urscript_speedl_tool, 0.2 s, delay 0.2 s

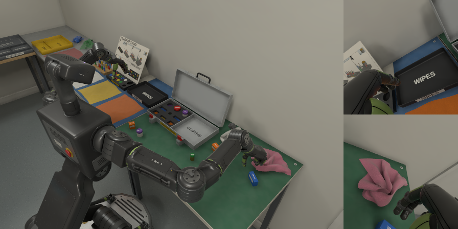R 349 829 683, 0 100 0, 98 0 21, 43, tips 14 10 125, 24 68 126, 7 68 125, -10 43 56, -22 42 51. L -342 690 1296, 0 100 0, -61 0 -79, 96, tips 15 12 123, 21 -106 124, 4 -106 125, -13 -107 122, -28 -104 102. Base. Camera 937, -1 62 79, 100 2 0

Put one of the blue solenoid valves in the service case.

speedl(in_tool([-0.030, 0.021, 0.051, -0.01, 0.00, 0.09]), a=5) # right
rq_move(143) # right
set_thumb([0.000, 0.000, 0.000]) # right
set_index([0.000, 0.000, 0.000]) # right
set_middle([0.000, 0.000, 0.000]) # right
set_ring([0.000, 0.000, 0.000]) # right
set_little([0.000, 0.000, 0.000]) # right
speedl(in_tool([0.002, -0.002, 0.000, 0.00, 0.00, 0.00]), a=5) # left
rq_move(0) # left
set_thumb([0.000, 0.000, 0.000]) # left
set_index([0.000, 0.000, 0.000]) # left
set_middle([0.000, 0.000, 0.000]) # left
set_ring([0.000, 0.000, 0.000]) # left
set_little([0.000, 0.000, 0.000]) # left
set_base([0.000, 0.000, 0.00])
